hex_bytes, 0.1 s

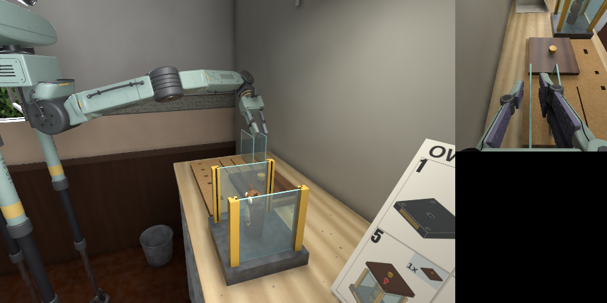R 118 230 825, 22 68 -70, -95 0 -30, 26. Base. Camera 378, 0 35 94, 100 1 0

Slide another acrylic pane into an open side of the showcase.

7C6801839800800800C88800800800
